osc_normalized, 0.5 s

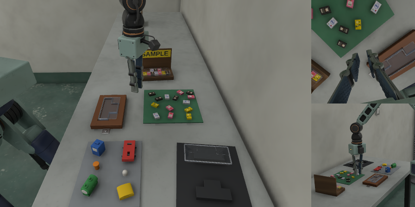R 405 294 874, 0 0 -100, -9 -100 0, 21. Camera 661 -300 1272, -24 76 -60, 95 30 0

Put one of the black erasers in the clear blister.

[0.136, 0.185, -0.014, 0.004, 0.001, 0.580, 0.69]
